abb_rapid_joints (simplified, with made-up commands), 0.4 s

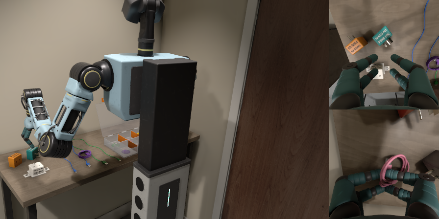R joints 39 40 -34 50 52 -78 -110, 518 -451 769, 0 0 -100, -25 97 0, 1, tips 19 -8 106, 19 9 106, -19 6 111, -19 -4 111. L joints -2 24 9 117 26 -115 94, 375 343 863, 0 0 -100, 0 -100 0, 26, tips 19 21 131, 19 -21 131, -19 -21 131, -19 21 131. Torso joints 739. Base. Camera -855 647 1465, 72 -61 -33, -62 -78 8
T_ROB_R: MoveAbsJ [38.6,40.3,-34.4,49.9,51.7,-77.8,-109.6], v10, fine, tool0;
T_ROB_R: g_MoveTo 0.8;
T_ROB_R: Set_thumb [18.5,-8.2,106.4];
T_ROB_R: Set_index [18.6,8.8,105.9];
T_ROB_R: Set_middle [-18.6,6.1,110.7];
T_ROB_R: Set_ring [-18.6,-4.1,110.6];
T_ROB_L: MoveAbsJ [-2.4,23.6,8.5,116.7,26.3,-115.3,93.7], v10, fine, tool0;
T_ROB_L: g_MoveTo 26.2;
T_ROB_L: Set_thumb [18.6,21.4,131.0];
T_ROB_L: Set_index [18.6,-21.0,130.9];
T_ROB_L: Set_middle [-18.6,-21.0,130.9];
T_ROB_L: Set_ring [-18.6,21.0,130.8];
Set_torso [738.7];
Set_base [0.0,0.0,0.0];

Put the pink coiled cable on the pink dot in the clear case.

T_ROB_R: MoveAbsJ [37.9,43.3,-33.3,56.2,52.7,-81.8,-107.4], v80, fine, tool0;
T_ROB_R: g_MoveTo 0.0;
T_ROB_R: Set_thumb [18.5,-4.1,104.3];
T_ROB_R: Set_index [18.6,2.6,101.9];
T_ROB_R: Set_middle [-18.6,-8.9,98.7];
T_ROB_R: Set_ring [-18.6,11.0,98.6];
T_ROB_L: g_MoveTo 26.4;
T_ROB_L: Set_thumb [18.6,21.6,131.1];
T_ROB_L: Set_index [18.6,-21.4,130.9];
T_ROB_L: Set_middle [-18.6,-21.4,130.9];
T_ROB_L: Set_ring [-18.6,21.4,130.9];
